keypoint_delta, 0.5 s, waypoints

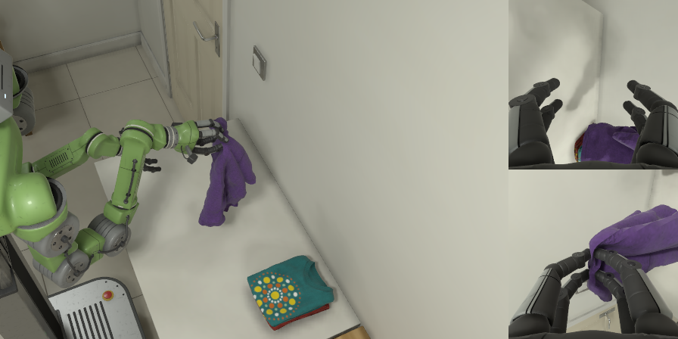R -41 1203 1030, 82 42 38, -38 91 -18, 0, tips 18 -8 148, 18 8 148, -18 6 147, -18 -10 148. L -233 1449 1166, 74 58 35, 52 -82 25, 100, tips 18 58 147, 18 -58 147, -18 -58 147, -18 58 147. Base. Camera 1658, 4 79 61, 100 -5 0

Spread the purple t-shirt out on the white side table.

R513495505500498500501498500t500533478i500455466m500458467r500544467 L500500500502496501497503499t500500500i500500500m500500500r500500500 B500500500
